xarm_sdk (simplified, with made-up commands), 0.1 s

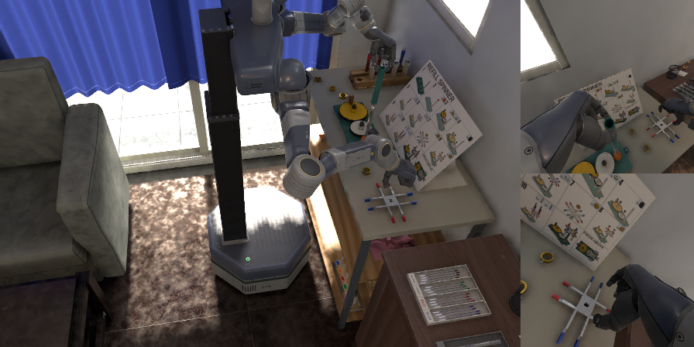R 433 -358 907, 0 -1 -100, 100 1 0, 40, tips 15 9 124, 15 84 126, 7 44 74, -10 41 66, -22 39 59. L 432 -61 1165, -7 -47 -88, -99 17 -1, 8, tips 16 -31 124, 15 -63 125, 6 -45 63, -10 -42 56, -22 -42 51. Base. Camera -152 -1248 2069, 9 65 -75, 99 -15 -2
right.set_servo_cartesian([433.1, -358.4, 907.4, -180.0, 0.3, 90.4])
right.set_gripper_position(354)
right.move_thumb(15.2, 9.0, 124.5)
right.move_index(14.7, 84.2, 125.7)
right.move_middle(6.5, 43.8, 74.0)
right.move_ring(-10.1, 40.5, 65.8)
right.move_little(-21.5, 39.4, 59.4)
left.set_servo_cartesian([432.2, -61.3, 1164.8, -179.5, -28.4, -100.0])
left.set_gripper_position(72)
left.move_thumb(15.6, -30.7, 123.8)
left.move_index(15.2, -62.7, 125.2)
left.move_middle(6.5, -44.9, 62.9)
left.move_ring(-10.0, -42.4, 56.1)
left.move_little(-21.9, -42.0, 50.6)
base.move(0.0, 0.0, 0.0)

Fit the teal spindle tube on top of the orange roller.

right.set_servo_cartesian([433.1, -358.3, 907.4, -180.0, 0.4, 90.4])
right.set_gripper_position(351)
right.move_thumb(15.1, 10.0, 124.5)
right.move_index(14.6, 84.3, 125.7)
right.move_middle(6.6, 43.8, 74.1)
right.move_ring(-10.1, 40.1, 65.1)
right.move_little(-21.3, 39.4, 59.5)
left.set_servo_cartesian([430.4, -60.8, 1162.1, -178.6, -27.5, -100.4])
left.set_gripper_position(0)
left.move_thumb(17.0, -48.6, 117.4)
left.move_index(18.6, -45.3, 118.6)
left.move_middle(6.4, -44.9, 62.8)
left.move_ring(-10.5, -41.9, 56.8)
left.move_little(-21.5, -42.1, 50.5)
